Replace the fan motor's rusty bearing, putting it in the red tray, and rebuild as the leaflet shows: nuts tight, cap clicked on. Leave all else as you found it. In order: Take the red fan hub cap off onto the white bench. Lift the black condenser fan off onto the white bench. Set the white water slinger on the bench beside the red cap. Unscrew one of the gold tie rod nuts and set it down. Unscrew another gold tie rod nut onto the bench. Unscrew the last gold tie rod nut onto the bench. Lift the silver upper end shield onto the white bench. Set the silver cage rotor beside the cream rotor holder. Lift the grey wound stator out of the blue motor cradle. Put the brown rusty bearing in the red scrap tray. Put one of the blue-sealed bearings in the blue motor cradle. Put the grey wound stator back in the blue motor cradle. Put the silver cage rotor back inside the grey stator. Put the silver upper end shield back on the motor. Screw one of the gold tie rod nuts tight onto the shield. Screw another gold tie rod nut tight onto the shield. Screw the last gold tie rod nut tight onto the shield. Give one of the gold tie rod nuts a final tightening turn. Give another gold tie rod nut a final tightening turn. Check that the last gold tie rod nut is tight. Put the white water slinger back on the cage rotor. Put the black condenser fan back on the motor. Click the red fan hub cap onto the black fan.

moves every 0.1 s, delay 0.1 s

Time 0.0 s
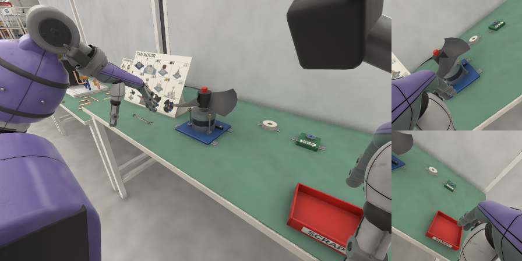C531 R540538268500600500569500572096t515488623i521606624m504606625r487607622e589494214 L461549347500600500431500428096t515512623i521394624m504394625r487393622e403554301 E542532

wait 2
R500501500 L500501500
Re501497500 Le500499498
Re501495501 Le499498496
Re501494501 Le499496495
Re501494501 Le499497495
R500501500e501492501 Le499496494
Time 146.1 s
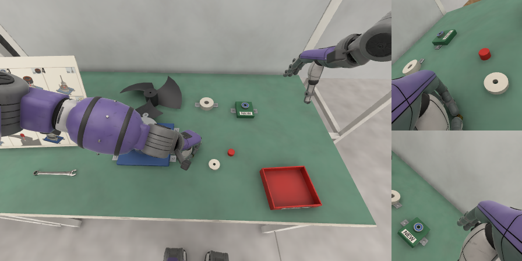C555 R577579342500600500487500599096t515488623i521606624m504606625r487607622e619528253 L498632313501600492439495421000t517466607i519446608m507456567r490458559e415547297 E504555

hold
Lt500497499i500502499
Lt500499500i500501500
Lt500501500i500499500
Lt500502500i500498500
Lt500503500i500497500
Lt500503500i499497500
Lt500501500i499496500m500500502r500500502
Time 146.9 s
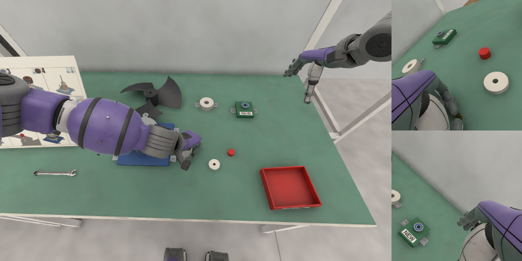C555 R577579342500600500487500599096t515488623i521606624m504606625r487607622e618528253 L498632313501600492439495421004t517468607i518443608m507456568r490459560e415547297 E504555

Lt500498500r500501504
Lm500500502r500501504
Lm500500502r500500503
Lm500500502
Lm500500502
Lm500500502
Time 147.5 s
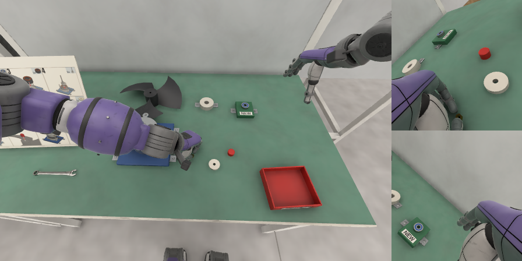C555 R577579342500600500487500599096t515488623i521606624m504606625r487607622e618528253 L498632313501600492439495421004t517467607i518440608m507456572r490459565e415547297 E504555

L500499500t500503500i500497500
L500492500m500500502
L500483500t500502500r500500501
L500472500i500500499e495480503
L500463499e494473503
L499453500500502500500e492466502
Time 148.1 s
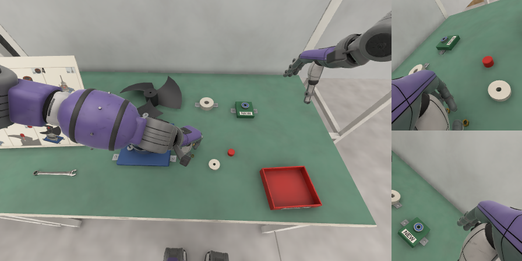C555 R577579342500600500487500599096t515488623i521606624m504606625r487607622e619528253 L498621313501600493439495421007t517469607i518437608m507456574r490459566e413540298 E504555

L499448500500505500500e490462500
L496453500500515500500e488458496
L493462500499525501500e488456493
L491479500499531501500e493461494
L491492500499533500500e503460498
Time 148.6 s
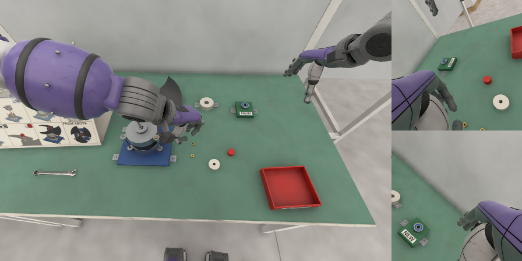C555 R577579342500600500487500599096t515488623i521606624m504606625r487607622e619528253 L494601313497600493414494449007t517469607i518437607m507456574r490459566e408519296 E504555

L492498501499531499500e513460502
L493498503500527500500e511474502
L493500503501524500500e498503499
L493500501500523500500e487525496
L491501500499528500500e486536496
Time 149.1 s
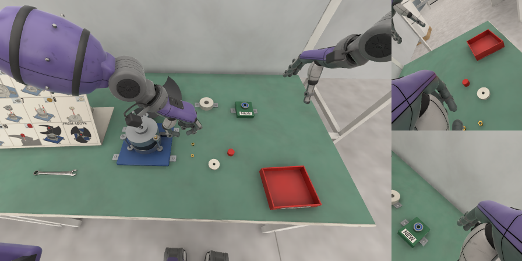C555 R577580342500600500487500599096t515488623i521606624m504606625r487607622e618528253 L491600314495600495400494493007t517469607i518437607m507456574r490459566e409514295 E504555

L489500500499537500500
L488500500500542500500
L488500500500543500500
L488500500500543500500e517509512
L488500500500543500500e521504513
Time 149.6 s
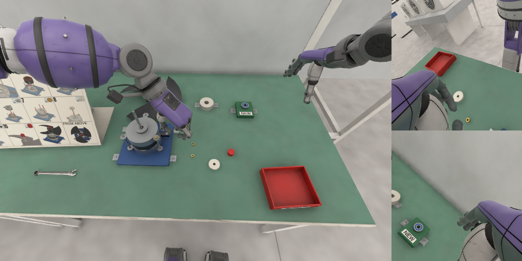C555 R577579342500600500487500599096t515488623i521606624m504606625r487607622e618528253 L484600314493600499422495563007t517469607i518437607m507456574r490459566e410526297 E504555

L488500501500542500500e522503513
L488500501500543501500e523501513
L488502500500543501500e523500512
L487501501501543501500e522498510
L487500501501543501500e520496508
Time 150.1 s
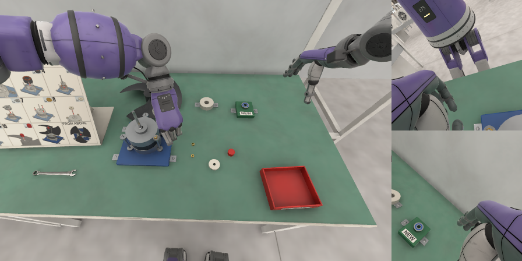C555 R577579342500600500487500599096t515488623i521606624m504606625r487607622e618528253 L478600314495600504480496598007t517469607i518437607m507456574r490459566e421526303 E504555

L487502500501543501500e517496507
L488501501501539501500e515493506
L489500501501533501500e512490504
L492500501501525501500e508492503
L495501500501517501500e505496502
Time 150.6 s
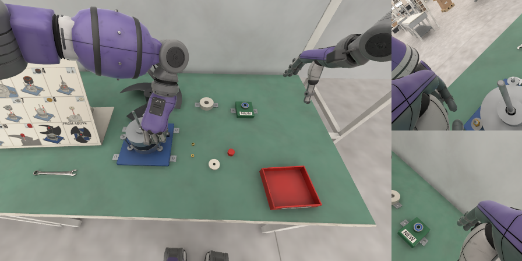C555 R577579342500600500487500599096t515488623i521606624m504606625r487607622e618528253 L473600314498600507542495591007t517469607i518437607m507456574r490459566e427523305 E504555

L497502500500509501500
hold
hold
hold
L498507503501498500500
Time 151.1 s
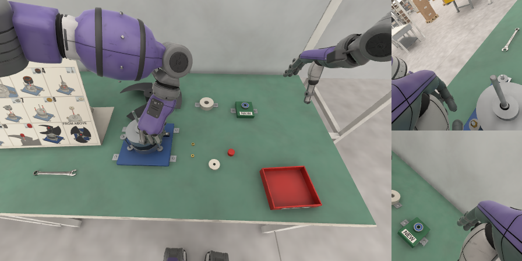C555 R577579342500600500487500599096t515488623i521606624m504606625r487607622e619528253 L472600314498600507549495587007t517469607i518437607m507456574r490459566e428523305 E504555

L496514505501497500500
L494518506500496500500
L495517505500496500500
L497514503
L499510501
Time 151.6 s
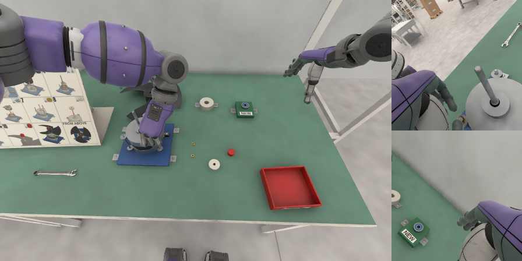C555 R577579342500600500487500599096t515488623i521606624m504606625r487607622e619528253 L470608317497600507544495589007t517469607i518437607m507456574r490459566e428528305 E504555

L500506500
hold
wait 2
Lt500495500i500505501
L500500500500499500500
Li500505500
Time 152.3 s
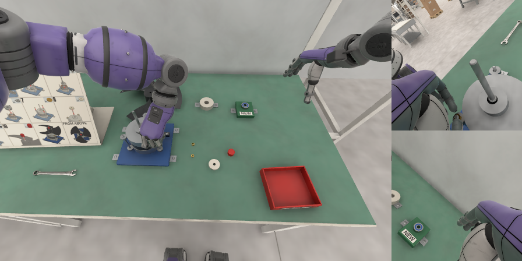C555 R577579342500600500487500599096t515488623i521606624m504606625r487607622e618528253 L470609317497600507544495590002t517466607i518441609m507456574r490459566e428529305 E504555

Lt500502500i501506500
Li501506499
L500500500500498500500i501506499
L500500501500492500500t500498499i500502498
L501500502500483500500t501495498i501504497m500500497r500500497e495500498
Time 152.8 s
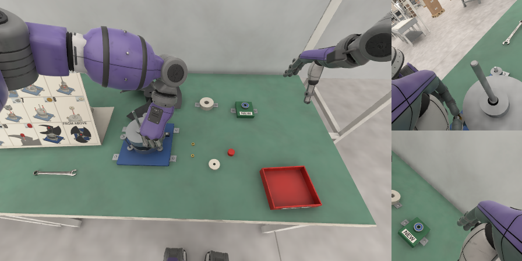C555 R577579342500600500487500599096t515488623i521606624m504606625r487607622e619528253 L470609317497600507539495592001t517467607i519446609m507456574r490459566e427529305 E504555

L501500502500470500500t501495497i501504496
L501500502500459500500t501494497i501507496m500500497r500500497
L501500502500452499500i501508496m500500497r500500497e475503489
L500500502500451499500t500493497i502509495m500500497r500500497
L500500502500451500500m500500497r500500497
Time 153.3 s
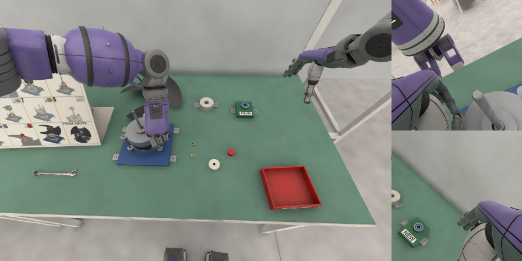C555 R577579342500600500487500599096t515488623i521606624m504606625r487607622e618528253 L471610318493600503462495592000t518465606i519445609m507456568r490459561e418530301 E504555

L499501503500451500500m500500497r500500497e468499482
L499501502500452500500
L498501502500452500500m500500497r500499498
L498501502500452499500e469494476
L497501502500451499500
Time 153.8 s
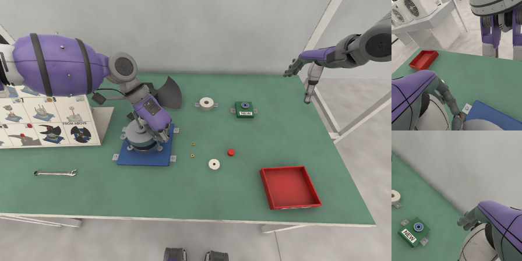C555 R577579342500600500487500599096t515488623i521606624m504606625r487607622e618528253 L471609318492600497408494540000t518465606i520445609m507456565r490458557e402529291 E504555

L497501501500452500500m500499498r500499499
L497501501500454500500e482484482
L497501500500461500500
L497501500500467499500
L498501499500470499500e492496491
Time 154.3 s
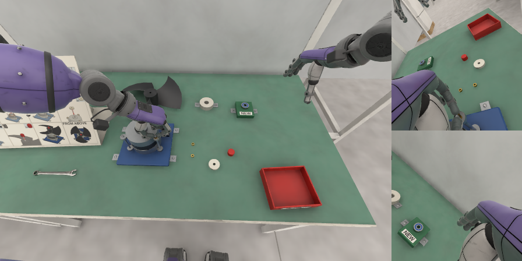C555 R577579342500600500487500599096t515488623i521606624m504606625r487607622e618528253 L470609319496600493406494466000t518465606i520445609m507455563r490458556e394521284 E504555

L498501499500470500500
L498501498500468500500
L498501498500467500500
L498501498500463500500
L498501498500457500500
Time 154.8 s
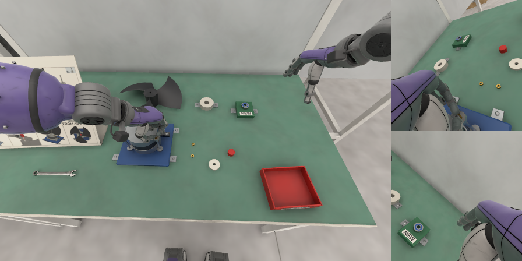C555 R577579342500600500487500599096t515488623i521606624m504606625r487607622e618528253 L469609318501600492447494415000t518465606i520445609m507455563r490458556e390529279 E504555

L498500498501452500500e509518509
L498500498501452500500
L499500498501452500500
L499501498500452500500e529517527
L499501498500452500500
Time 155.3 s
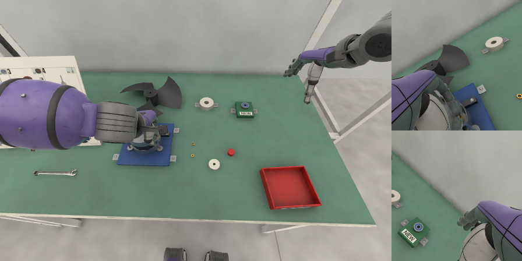C555 R577579342500600500487500599096t515488623i521606624m504606625r487607622e618528253 L469609318507600496522494403000t518465606i520445609m507455563r490458556e399538287 E504555

L500500498500452501500
L500500498500451501500e535519521
L501501498500451501500
L501501498500457501500e528515512
L501501498500466501500e521505511
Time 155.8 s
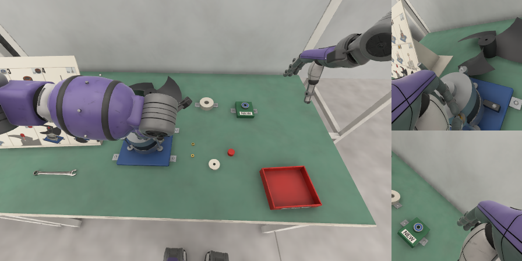C555 R577579342500600500487500599096t515488623i521606624m504606625r487607622e618528253 L469609317507600503590495457000t518466606i520446608m507455563r490458556e415547296 E504555

L501501499500479500500
L501501500500490500500
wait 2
Lr500499499
Lt500497499i500504498
L501501500500501500500t500501500i500499500r500501500
L501501500500505500500r500501501
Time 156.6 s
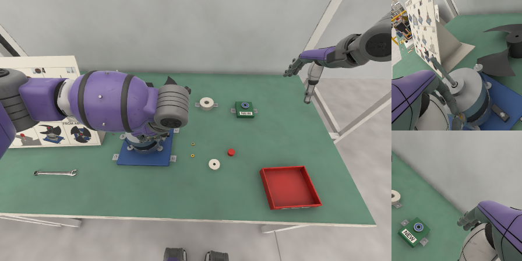C555 R577579342500600500487500599096t515488623i521606624m504606625r487607622e619528253 L469609317507600504595495470000t517466606i519446608m507455563r490457556e418547298 E504555

L501501501500522500500t500502500i500498500e491489498
L500501502500541500500t500503500i500497500
L499500502500552500500t500505500i500496500e470477488
L499500502500553500500t500502500
L500499502500553500500t500499500i500497500
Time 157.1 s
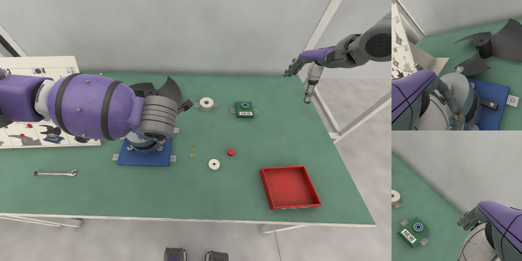C555 R577579342500600500487500599096t515488623i521606624m504606625r487607622e619528253 L469610318507600499563495422007t517470606i519441608m507455563r490458557e407539294 E504555

L500499502500554500500e463480472
L500500502500553499500i499497500m500501503r500501502
L501500502500554499500i499498500m500501506r500502505e471480472
L501500502500554499500i499499500m500501507r500501506
L502499501500553499500m500500506r500501505
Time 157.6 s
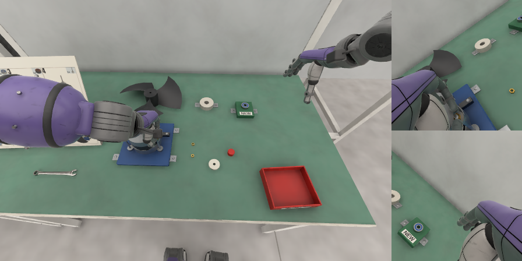C555 R577579342500600500487500599096t515488623i521606624m504606625r487607622e619528253 L469610318503600493472494404006t517468606i519438608m507456567r490459560e392530281 E504555

L501499501500545499500m499500505r500500504e498477498
L502499502500537499500
L502499501499533499500m500500502r500500502
L501499501500529499500e516472515
L500499503501525500500m500500501e511488510
